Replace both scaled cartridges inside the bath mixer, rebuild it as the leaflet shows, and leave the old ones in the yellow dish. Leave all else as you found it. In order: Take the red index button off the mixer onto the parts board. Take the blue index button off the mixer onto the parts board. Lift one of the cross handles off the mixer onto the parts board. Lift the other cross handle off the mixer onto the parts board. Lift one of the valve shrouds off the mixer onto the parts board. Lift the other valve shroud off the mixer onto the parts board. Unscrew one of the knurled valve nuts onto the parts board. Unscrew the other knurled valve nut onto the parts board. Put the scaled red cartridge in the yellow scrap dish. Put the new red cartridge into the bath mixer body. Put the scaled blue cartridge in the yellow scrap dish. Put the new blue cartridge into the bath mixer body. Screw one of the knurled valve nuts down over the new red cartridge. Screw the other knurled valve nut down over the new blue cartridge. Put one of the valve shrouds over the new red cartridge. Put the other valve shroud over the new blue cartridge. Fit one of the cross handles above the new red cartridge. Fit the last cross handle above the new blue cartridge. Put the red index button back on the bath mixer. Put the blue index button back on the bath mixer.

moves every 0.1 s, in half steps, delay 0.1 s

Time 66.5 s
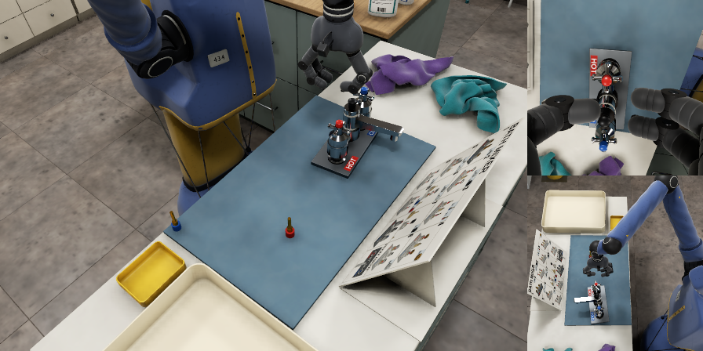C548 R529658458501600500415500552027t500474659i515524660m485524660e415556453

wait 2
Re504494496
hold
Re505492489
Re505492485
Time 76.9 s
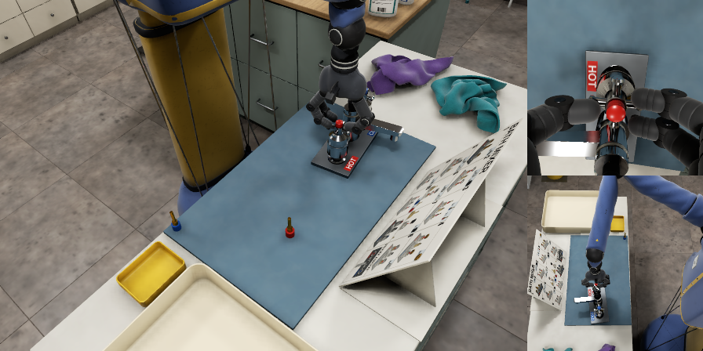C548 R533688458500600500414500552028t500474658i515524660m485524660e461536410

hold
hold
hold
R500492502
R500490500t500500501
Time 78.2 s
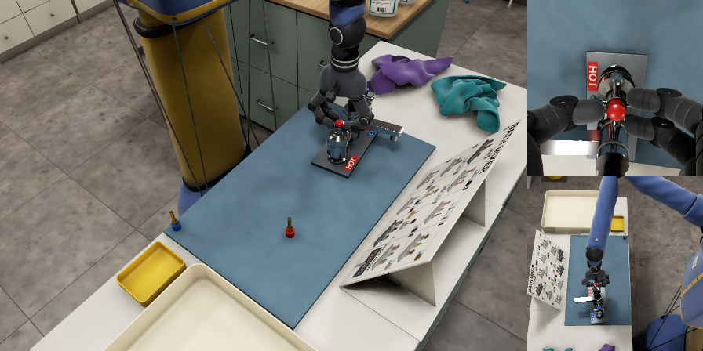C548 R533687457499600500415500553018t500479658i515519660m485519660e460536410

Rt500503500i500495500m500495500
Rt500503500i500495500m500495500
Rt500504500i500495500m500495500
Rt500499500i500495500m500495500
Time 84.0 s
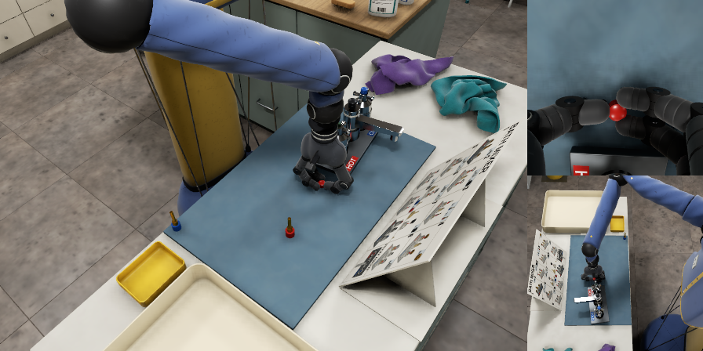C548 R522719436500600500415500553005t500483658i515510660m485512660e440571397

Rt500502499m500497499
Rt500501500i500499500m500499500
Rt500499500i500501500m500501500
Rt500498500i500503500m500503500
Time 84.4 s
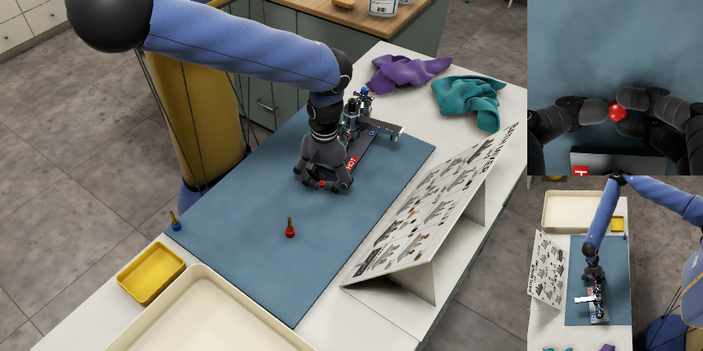C548 R522719436500600500415500553006t500483658i515510660m485512660e440571397

Rt500496500i500504500m500504500
Rt500494500i500508500m500507500
R500498502t500492500i500512500m500511500
Rt500495500i500509500
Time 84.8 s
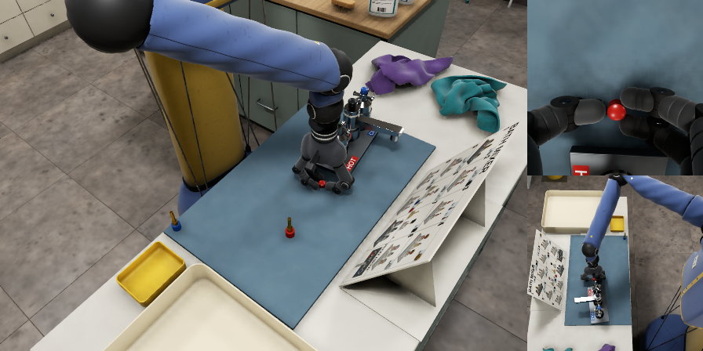C548 R522719436500600500415500553016t500478658i515516660m485517660e440571397

Rt500496501m500505500
Rt500499500m500501500
R500488504t500497501i500502500m500501500
R503462506
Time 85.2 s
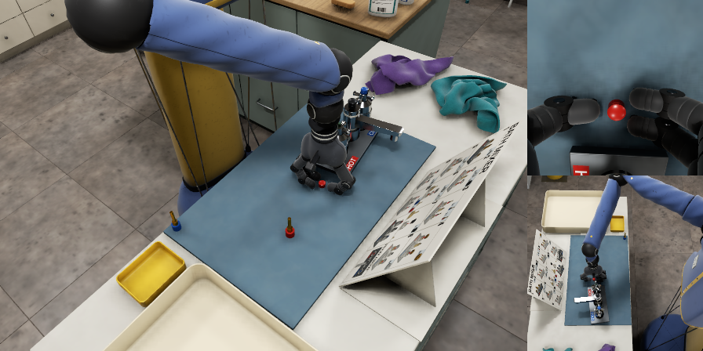C548 R522718436500600500415500553028t500473659i515523660m485523660e440571397

R505434510t500501500
R510412517
R514402525e500440504
R517396531e507434507
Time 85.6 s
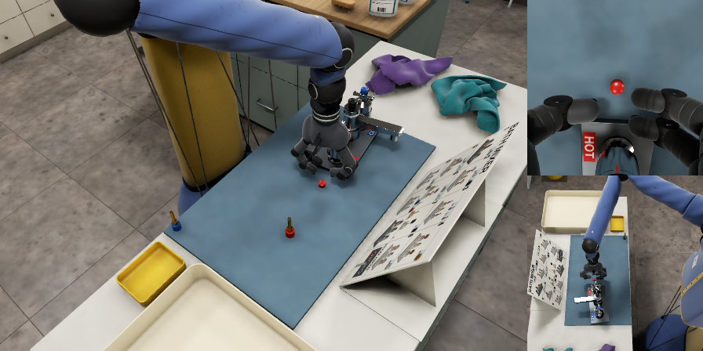C548 R524701439501600500415501553028t500474659i515524660m485524660e439560398

R521396536e513438511
R526404542e521444514
R533420555e534456517
R543442574e556472523
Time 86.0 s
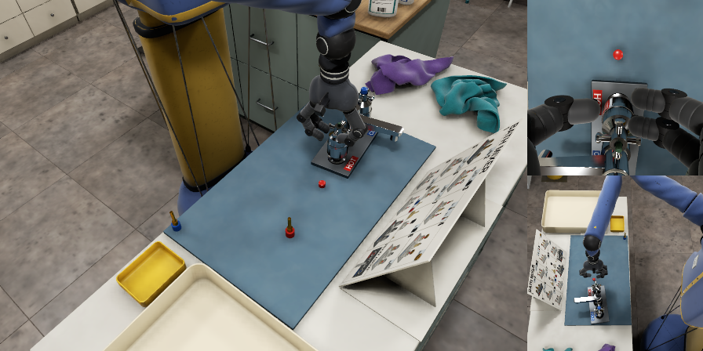C548 R528683446501600499415501553028t500474659i515524660m485524660e441550400

R552462587e573484527
R555470591e579490533
R555474593e580494535
R555488593e580500537
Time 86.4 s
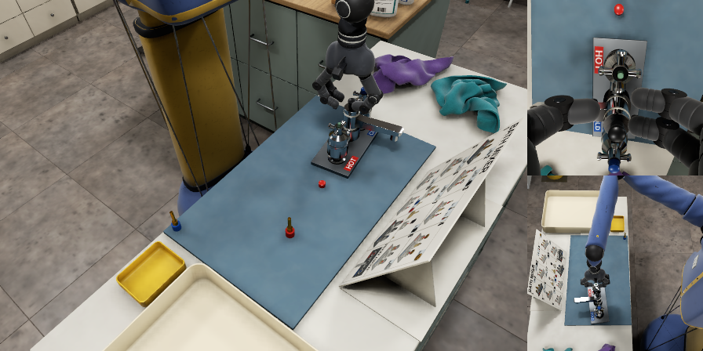C548 R539675464500600499415500553028t500474659i515524660m485524660e456544406

R553502589
R548508582
R541508570502498500500
R529508555
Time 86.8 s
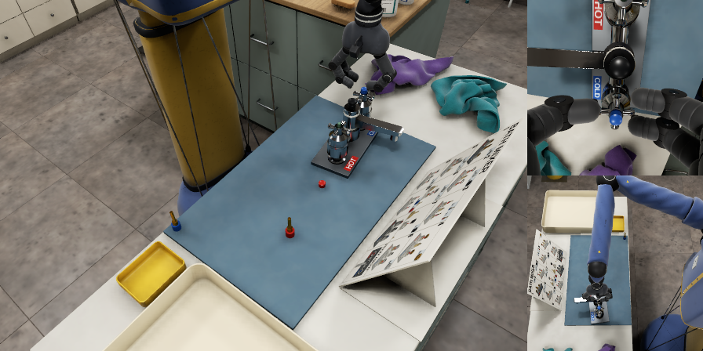C548 R549675483500600500415500553028t500474659i515524660m485524660e474545415

R520504536
R510500519
hold
hold
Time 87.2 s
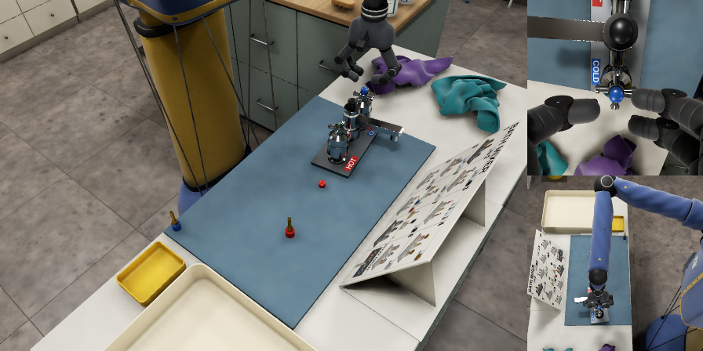C548 R553677489500600500415500552028t500474659i515524660m485524660e481548420

R500524504
R500550504e512532503
R500552504498500500500e515532505
R502534502
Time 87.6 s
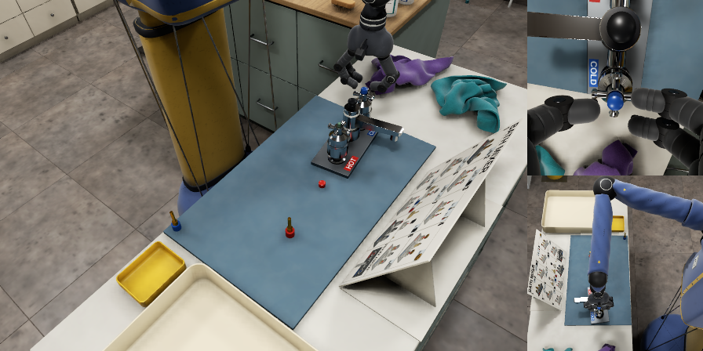C548 R553684489500600500415499552028t500474659i515524660m485524660e483551420

R500516502
hold
hold
hold
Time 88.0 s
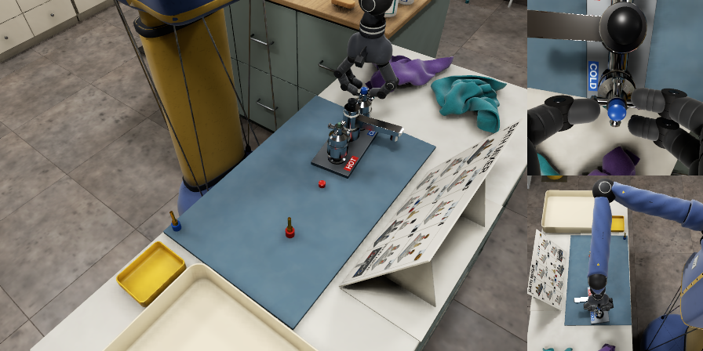C548 R553687489500600500415500552028t500474659i515524660m485524660e484554420

Rt500505500i500495500m500495500
hold
Rt500505500
Rt500503500i500495500m500495500
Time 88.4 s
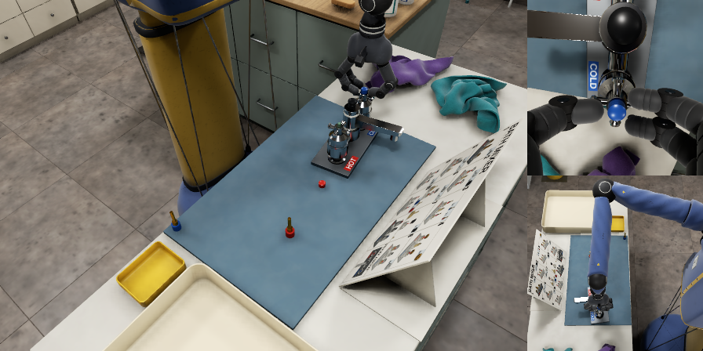C548 R553687489500600500415500552020t500478659i515520660m485520660e484554420

Rt500503500i500495500m500496500
Rt500503500m500495500
R500498504t500504500i500495500m500495500
Rt500504500i500495500m500495500
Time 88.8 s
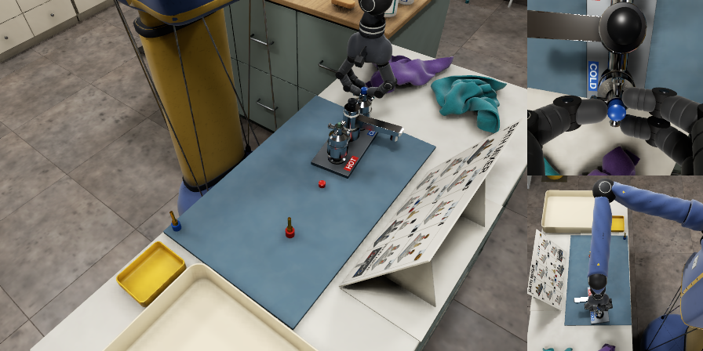C548 R553687489500600500415500552010t500482659i515515660m485515660e484554420

Rt500499499m500495500
Rt500498499i500495500m500500501
Rt500501499i500500499m500500499
Rt500504499i500500499m500499499
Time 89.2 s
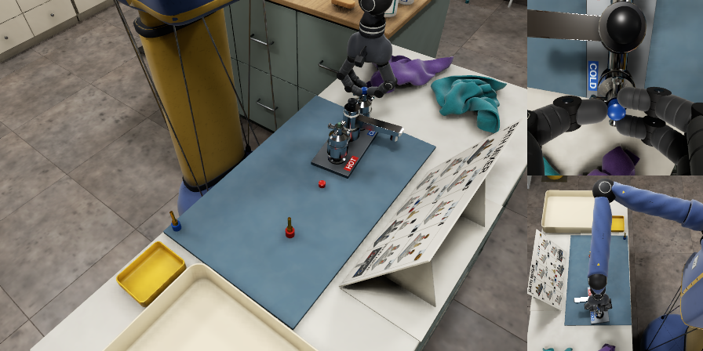C548 R553687489500600500415500552008t500481659i515511660m485512660e484554420

Rt500506498i500499499m500497499
Rt500504498m500498499
Rm500497499
Rt500503499i500498499
hold
R498498504
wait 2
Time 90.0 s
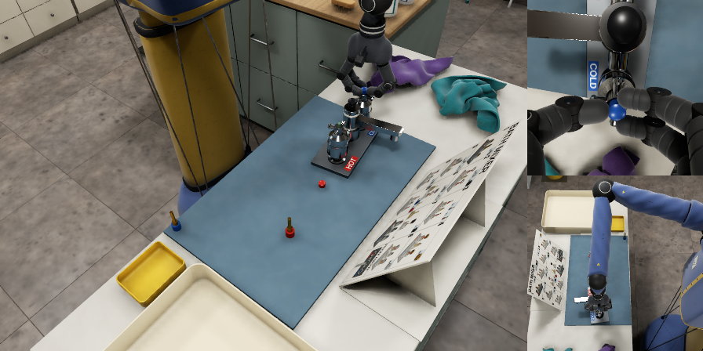C548 R553687489500600500415500552006t500483659i515511659m485512660e484554420

R498498504t500505498i500497499
R498496504m500497499
hold
R498496504t500505498m500496498
R498496504
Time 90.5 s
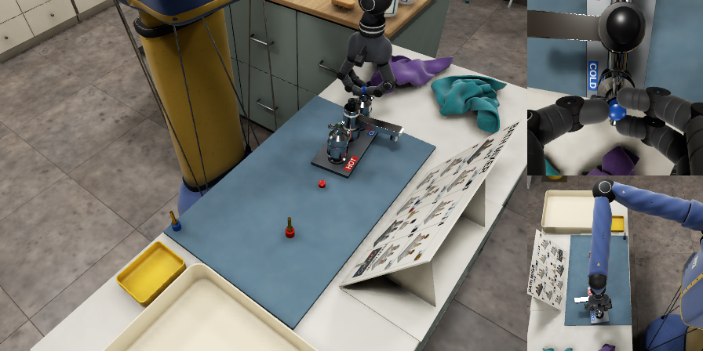C548 R553687489500600500415500552005t500483659i515511660m485512660e484554420

hold
R500494502
R500492504
R498492504
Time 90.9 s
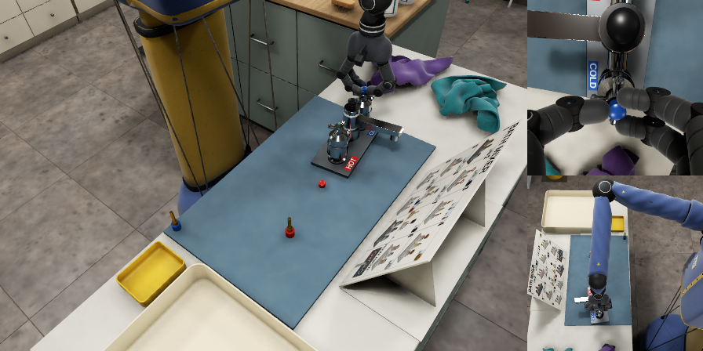C548 R553686489500600500415500552005t500484659i515511660m485511660e484553420

R498490504t500503498i500498499m500497499
R500480504t500504498
R496470504i500497498m500497498
R485472509t500503499i500498499m500497498
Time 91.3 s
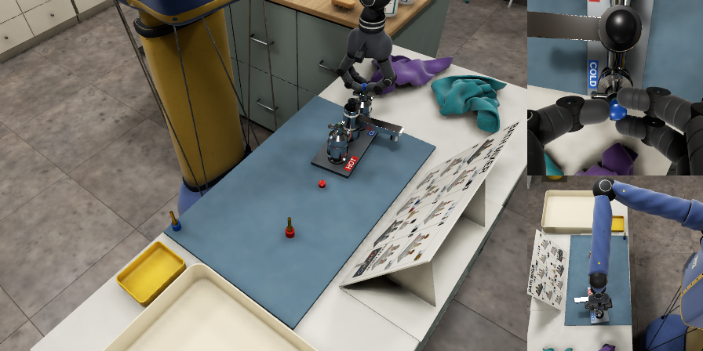C548 R553683490500600500415500552005t500484659i515511660m485512660e483552420

R469480517
R454496522
R444512527
R437524532e489518489
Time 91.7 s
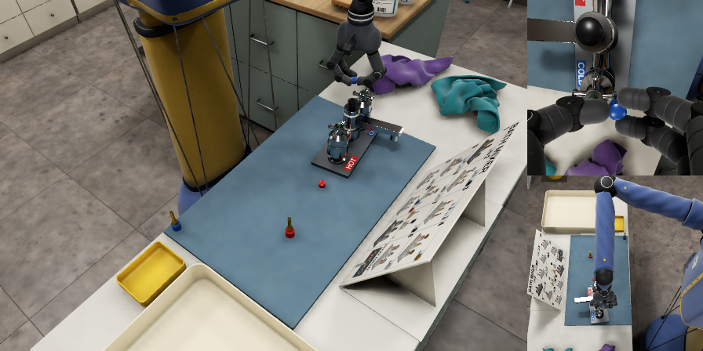C548 R545681493500600500415501552005t500484659i515511660m485511660e481550419

R431530535e489522487
R437546532e493540489
R448566527e501556494
R460574522e504562496
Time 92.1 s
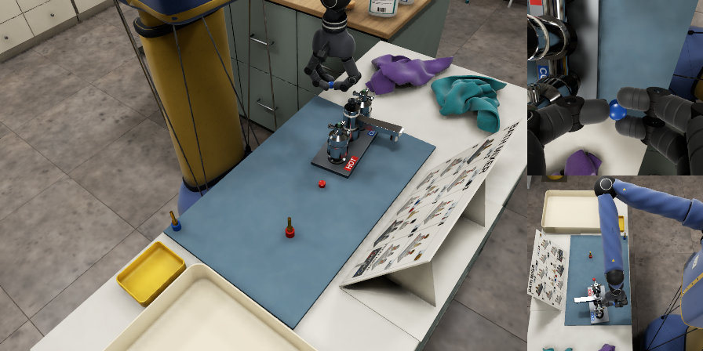C548 R531690499500600499415501552005t500484659i515511660m485511660e479555417

R470570519e502562496
R473564515e500560496
R477556512e498552496
R479548512t500504498i500497498
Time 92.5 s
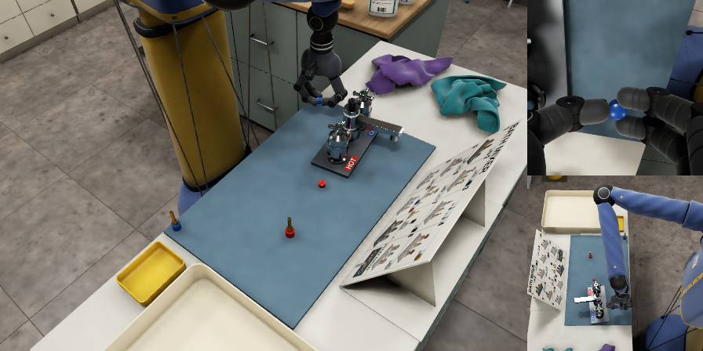C548 R524705502500600500415500552005t500484659i515511660m485511660e481568417

R481540512
R487530507m500498499
R491524507i500498499
R494512505
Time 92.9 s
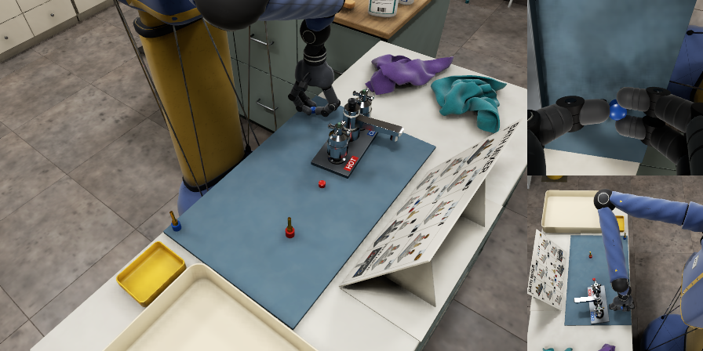C548 R520714503500600500415500552005t500484659i515511659m485512660e481578417

R498502504
hold
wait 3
R502498500
hold
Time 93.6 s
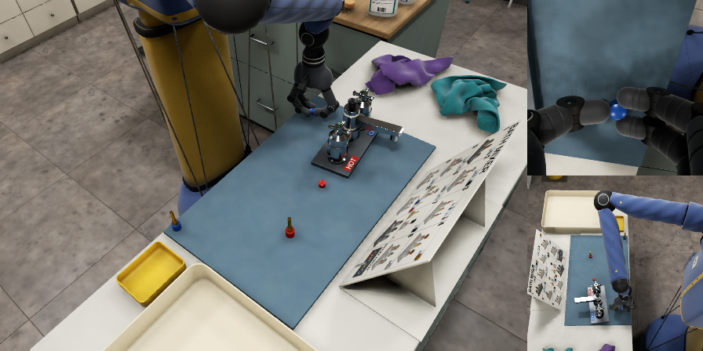C548 R520715503500600500415500552005t500484659i515511660m485512660e481578417

hold
hold
R500500502
R500506502e498502498
R500510502e498502496
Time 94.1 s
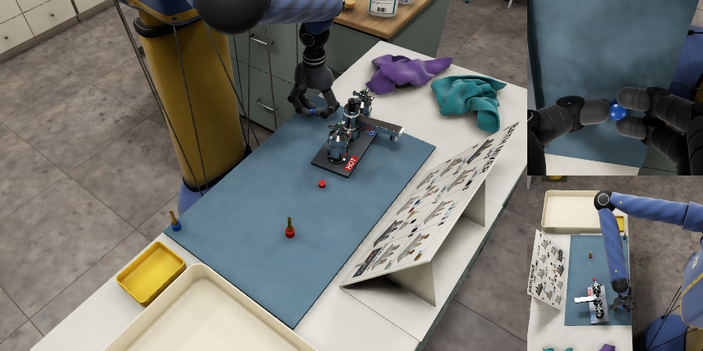C548 R520715503500600500415500552005t500484659i515511660m485512660e481578417

R500510504
R500508504
R500506504
R500504504
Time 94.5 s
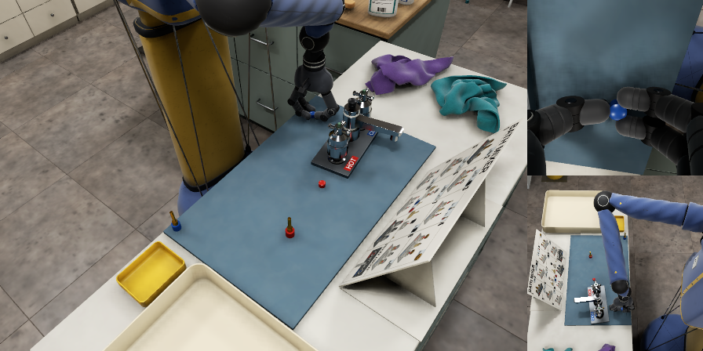C548 R520718503500600500415500552005t500484659i515511660m485512660e481580417

R500504504
R500504502
R500504502
R500504502
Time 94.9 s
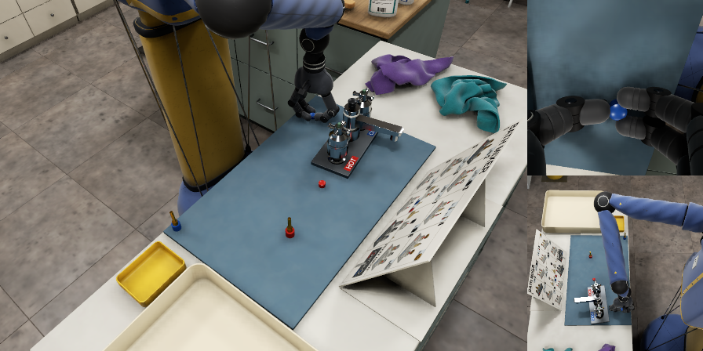C548 R520719503500600500415500552005t500484658i515511660m485512660e481581417

R500498502i500497498m500496499
hold
hold
hold
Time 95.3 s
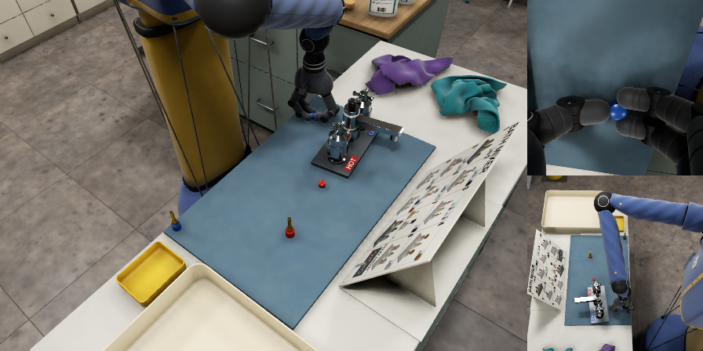C548 R520719503500600500415500552005t500484658i515511659m485512660e481581417

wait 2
R500498504t500502499i500498499m500498499
Rt500501500i500499500m500499500
Rt500499500i500501500m500501500
Rt500497500i500503500m500503500
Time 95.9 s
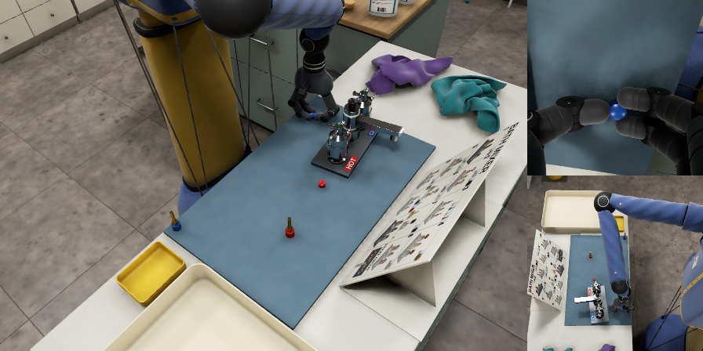C548 R520719503500600500415500552005t500483659i515511660m485512660e481581417

Rt500496500i500504500m500504500
Rt500492501i500509500m500509500
Rt500492500i500510500m500511500
Rt500492500i500507500m500507500
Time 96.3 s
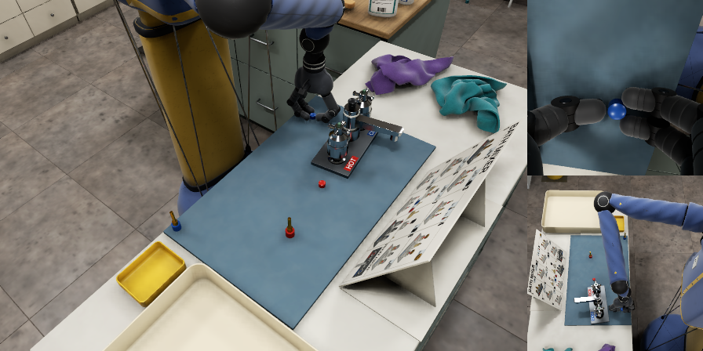C548 R520719503500600500415500552017t500478659i515517660m485518660e481581417

hold
hold
R500490502500498500500t500494500i500507500m500507500
R500474500500494500500t500491500i500511500m500513500
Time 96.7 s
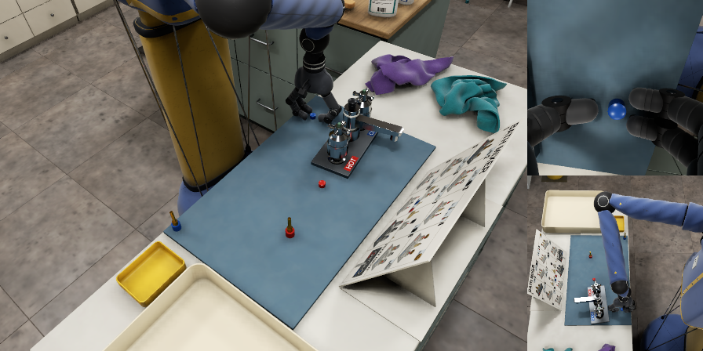C548 R520719503500600500414500552029t500472659i515523660m485523660e481581417

R502458496500488500500t500494500m500511500
R503448492500484500500m500506500
R503442486500482500500m500501500
R506436477500480500500
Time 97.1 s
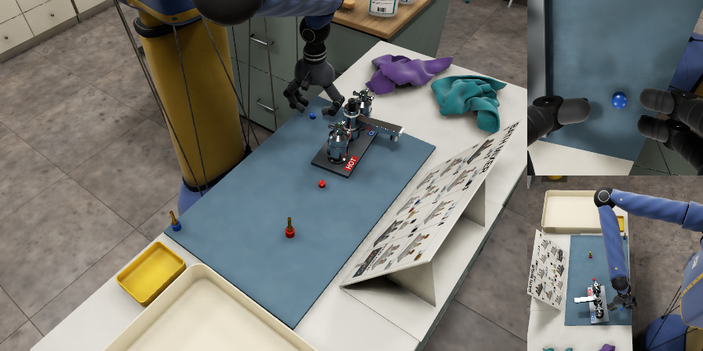C548 R521710501500600500410500543046t500465658i515533660m485534660e480574416

R507428471500476502500e473432487
R509422465500474502500e464422483
R510418459500472500500e456422484
R512414453500470500500
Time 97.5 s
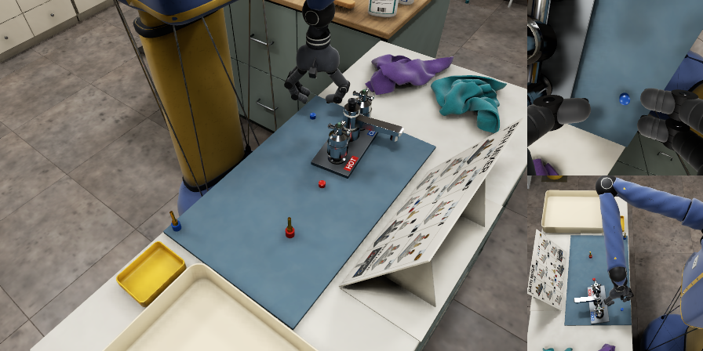C548 R522694494500600500403500526046t500465659i515533660m485534660e474559413

R513420447500470500500
R514434438500472502500
R516454430498472502500
R517474428498474500500
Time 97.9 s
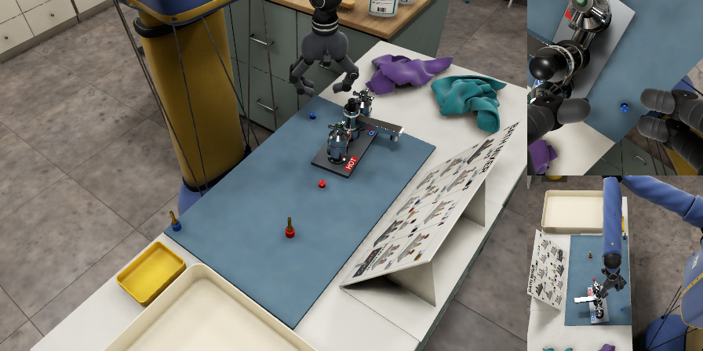C548 R525678481500600500400500504046t500465659i515533660m485534660e463544409

R516488432500478500500e458482486
R514496436500480500500
R513498445498482500500
R510500455498486500500
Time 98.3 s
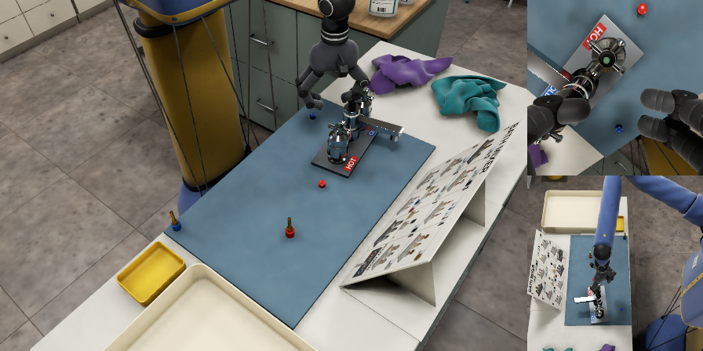C548 R529676466500600501401500486046t500465659i515533660m485534660e454540406

R509498463498488500500
R507498471500490500500
R504498482500492500500
hold
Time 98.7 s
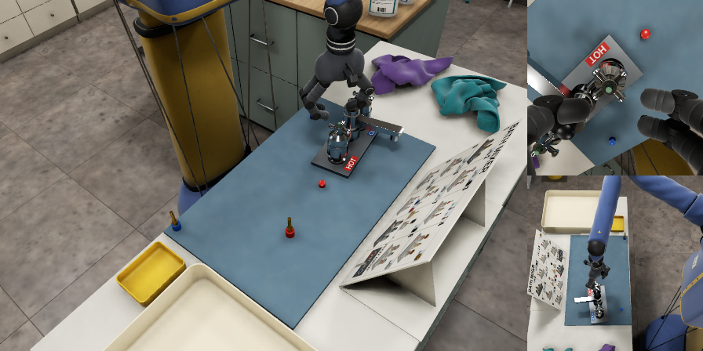C548 R531677458500600501403500478046t500465659i515533660m485534660e451539405

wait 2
R500498502
R500500502
R502520502
R504544504
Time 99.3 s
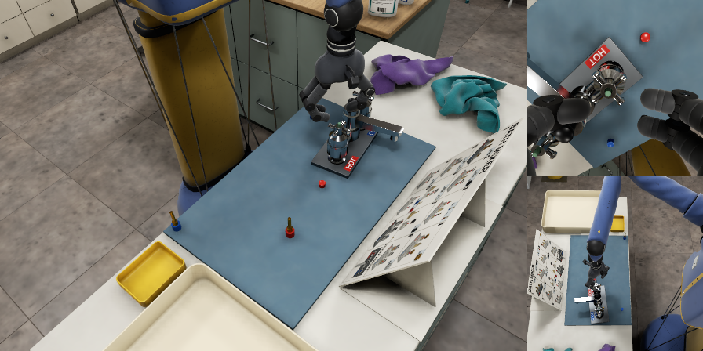C548 R531677457500600500403500477046t500465659i515533660m485534660e450540405

R502556504
R500554504e512538497
R500542504498500498500e508528497
R500528504e506524497
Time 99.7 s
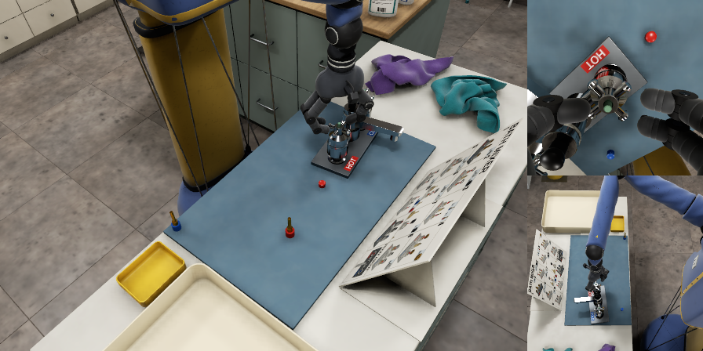C548 R531688457499600501403500477046t500465659i515533660m485534660e454547404

R498512504e498514496
R500502502
hold
Rt500502500i500497500m500497500
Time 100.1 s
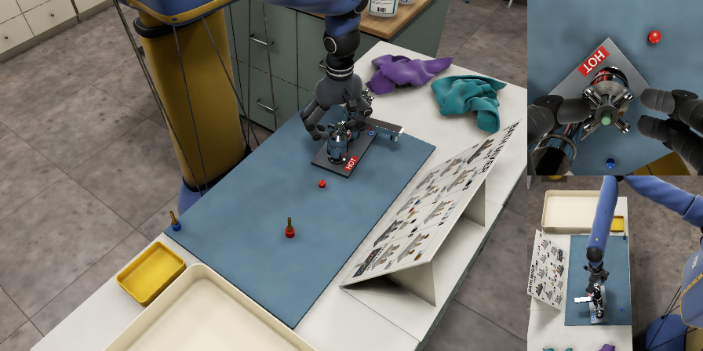C548 R531692457500600500403500477046t500465659i515533660m485534660e455550404

Rt500504500i500495500m500495500
Rm500495500
Rt500506500i500495500m500495500
Rt500505500i500495500m500495500
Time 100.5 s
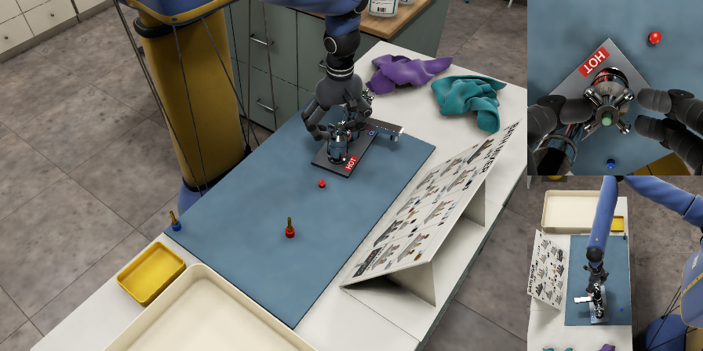C548 R531692457500600500403500477039t500468659i515529660m485530660e455550404

Rm500495500
Rt500498500i500501500m500499500
Rt500501499i500498499m500498499
Rt500504497i500496498m500496498
Rt500508497i500494498m500494498
Rm500495498
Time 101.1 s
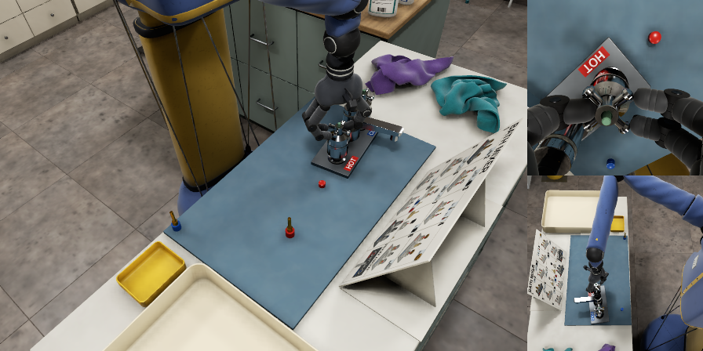C548 R531692457500600500403500477033t500470658i515526660m485526660e455550404

R500494504t500508497i500493498m500494498
R500480504
R500462502m500493498
R500446502
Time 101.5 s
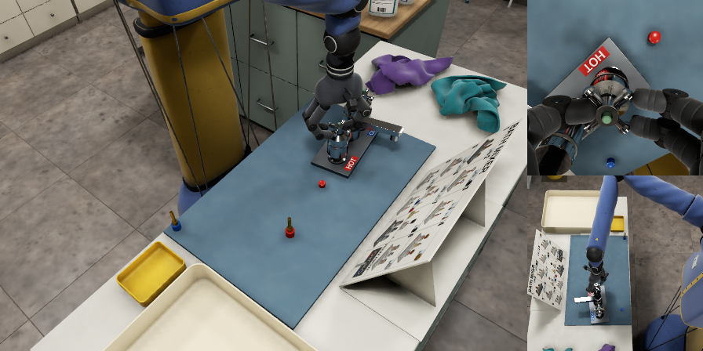C548 R531691457500600500403500477031t500472658i515525660m485525660e454549404

R500438502
R511440487e486460503
R525450469
R534490455
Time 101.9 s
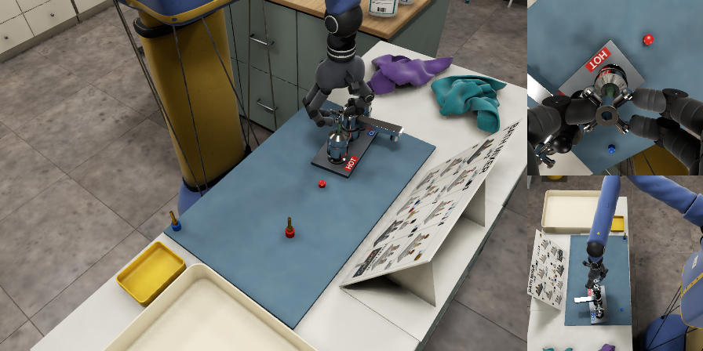C548 R533678455501600500403500477030t500472658i515525660m485525660e451539405

R537536448
R535570450
R530584459e526560498
R521586468e528558501
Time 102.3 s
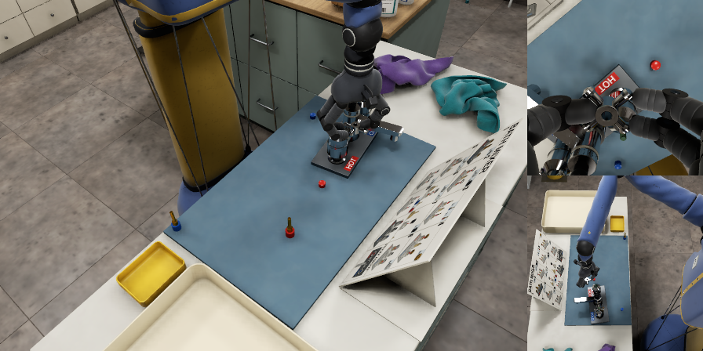C548 R540684445500600500403500477030t500472658i515525660m485525660e454545405

R519578472
R516570476
R514562481
R512554483
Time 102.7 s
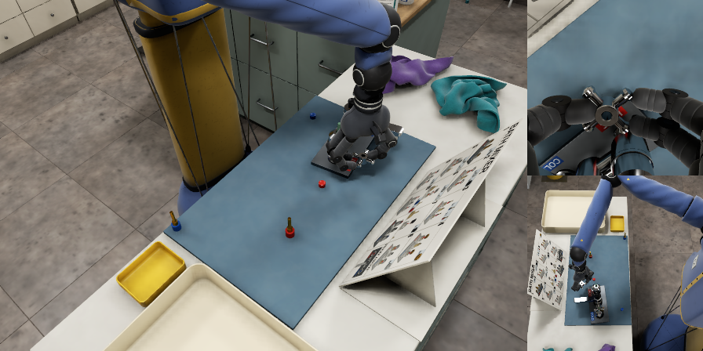C548 R545702438500600501403500477030t500472658i515525660m485525660e459557405

R511544485
R509534489
R507524491
R504514498
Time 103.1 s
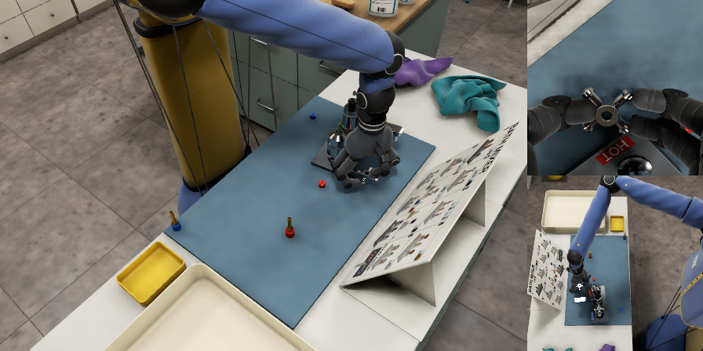C548 R548713434500600500403500477030t500472658i515525660m485525660e462564406

hold
hold
hold
hold
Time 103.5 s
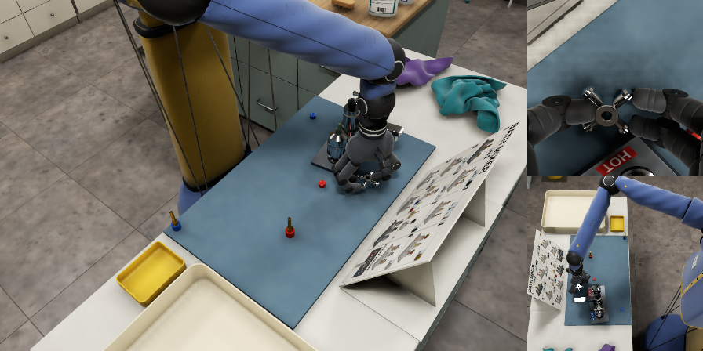C548 R548715433500600500403500477030t500472658i515525660m485525660e462566406

R500496502
R500498502
R500504502
R500508504
R500508504
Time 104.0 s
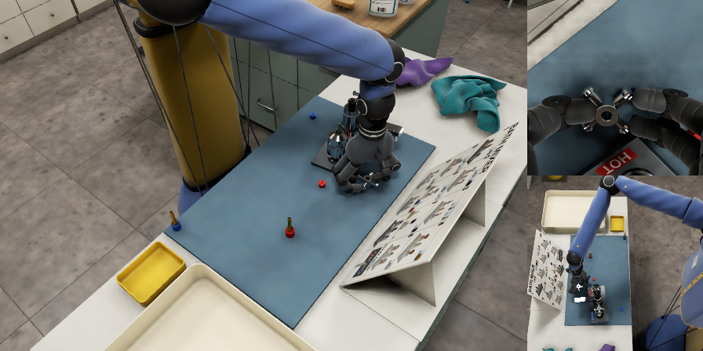C548 R548716433500600500403500477030t500472658i515525660m485525660e462567406

R500506504
R500506502
R500504502
R498502504
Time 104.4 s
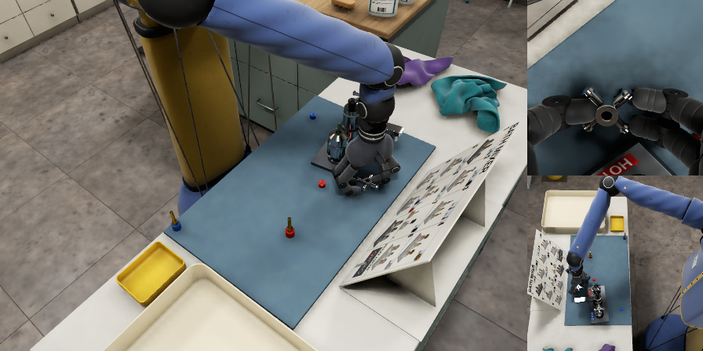C548 R548718433500600500403500477030t500472658i515525660m485525660e463568406

R498502504
R500504502
R500504502
R500496502
